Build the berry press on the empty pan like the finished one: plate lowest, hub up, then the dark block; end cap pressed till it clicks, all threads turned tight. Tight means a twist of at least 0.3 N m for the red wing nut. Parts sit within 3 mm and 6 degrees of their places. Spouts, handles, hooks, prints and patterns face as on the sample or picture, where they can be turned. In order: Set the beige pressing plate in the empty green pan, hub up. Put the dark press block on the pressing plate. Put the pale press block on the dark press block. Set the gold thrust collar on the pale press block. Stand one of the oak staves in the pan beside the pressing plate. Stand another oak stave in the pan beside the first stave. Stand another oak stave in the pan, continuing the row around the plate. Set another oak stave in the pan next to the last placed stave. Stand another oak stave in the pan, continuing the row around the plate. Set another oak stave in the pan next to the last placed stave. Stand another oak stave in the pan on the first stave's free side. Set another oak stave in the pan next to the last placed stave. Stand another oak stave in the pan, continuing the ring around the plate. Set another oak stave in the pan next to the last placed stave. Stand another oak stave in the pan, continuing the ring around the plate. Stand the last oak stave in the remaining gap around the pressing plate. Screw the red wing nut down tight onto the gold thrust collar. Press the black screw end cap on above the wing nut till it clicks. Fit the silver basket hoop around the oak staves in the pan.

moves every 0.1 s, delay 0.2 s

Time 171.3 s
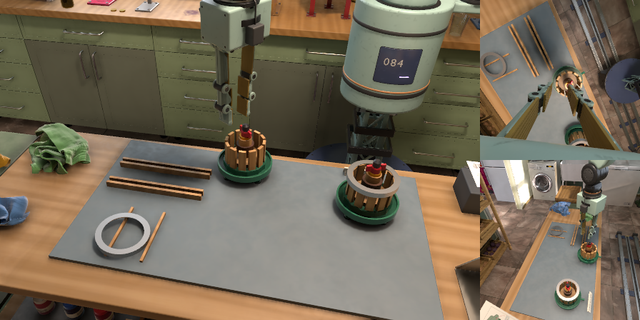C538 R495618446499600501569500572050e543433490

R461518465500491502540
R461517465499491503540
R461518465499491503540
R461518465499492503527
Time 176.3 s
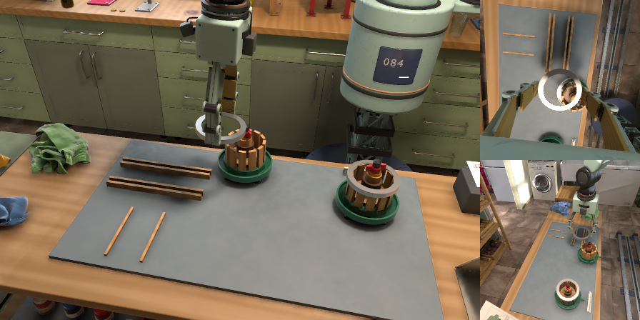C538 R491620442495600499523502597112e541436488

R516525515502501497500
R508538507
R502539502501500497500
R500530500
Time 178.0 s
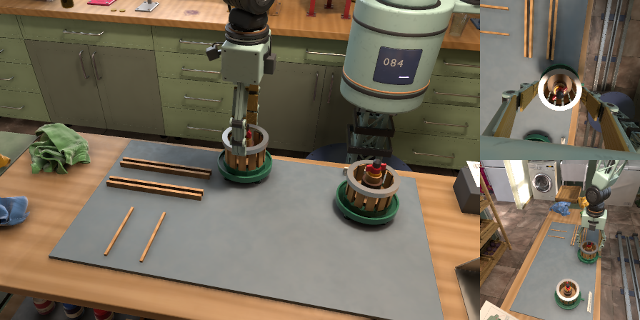C538 R503638453500600500523500597112e535444484

R500502500
R500502500500500500500
hold
hold
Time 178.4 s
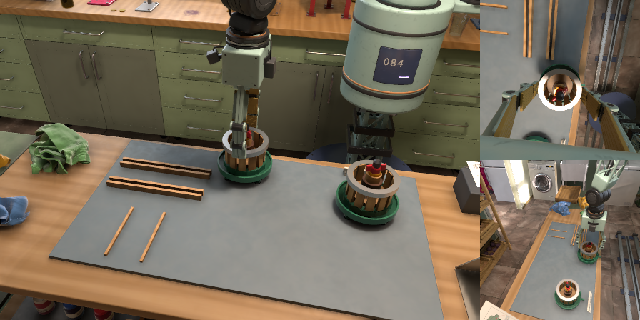C538 R503640453500600500523500597112e534446483

R500502500500500500513
hold
hold
hold
hold
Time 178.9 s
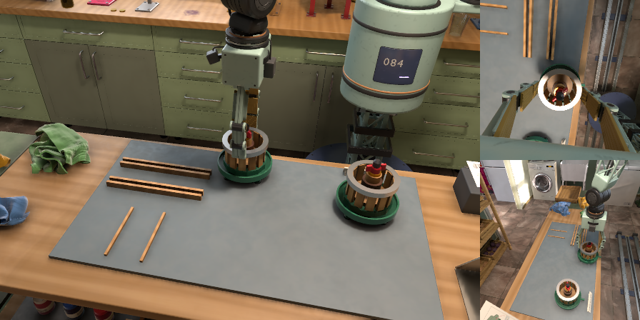C538 R503640453500600500523500597114e534446483

hold
R500499500500500500540
R500495500500500500540
R500489500500500500540
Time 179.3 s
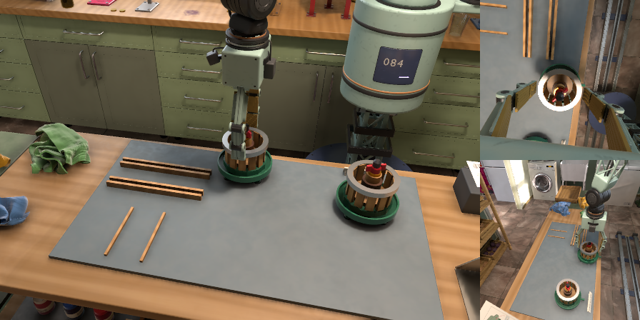C538 R503641453500600500523500597128e534446483

R500478500500500500528
R500468500
R500458500
R500453500
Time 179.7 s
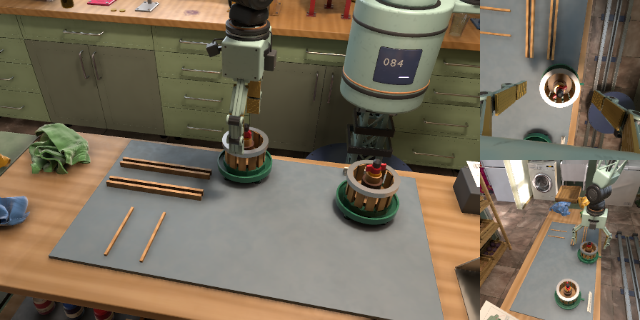C538 R503634453500600500523500597171e536442485

R500453500
R500457500
R500467500
R500476500
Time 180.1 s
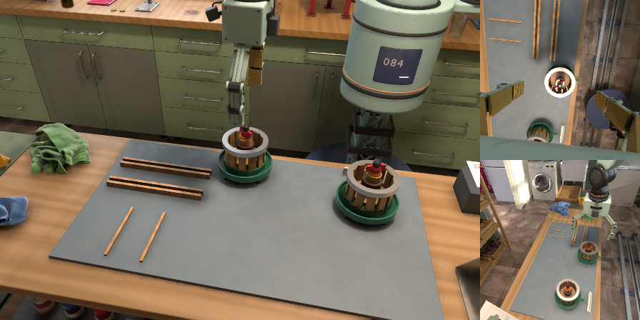C538 R503617453499600499523501597176e545430493

R500486499
R500492499
R499497499
hold
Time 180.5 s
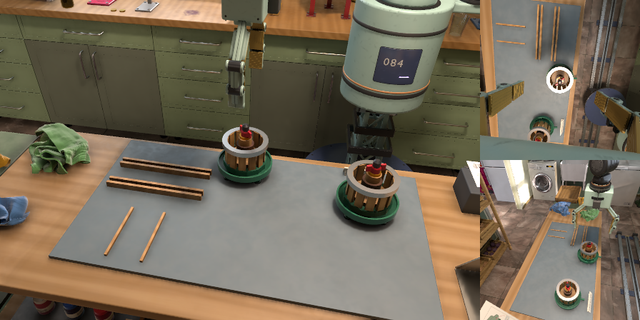C538 R503606453500600500523500597176e551423498

hold
hold
hold
hold
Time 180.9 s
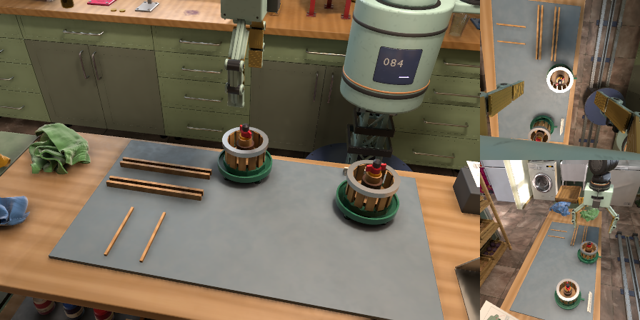C538 R503605453500600500523500597176e551423498

hold
hold
hold
hold
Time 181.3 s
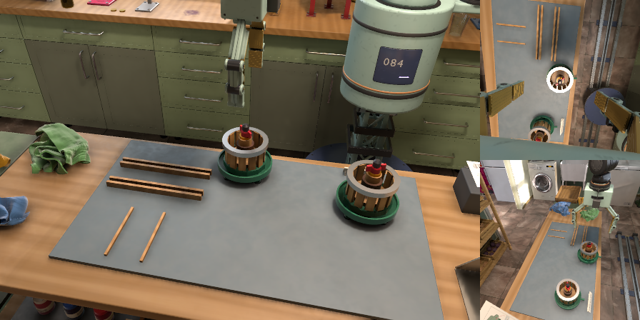C538 R503606453500600500523500597176e551423498

hold
hold
hold
hold
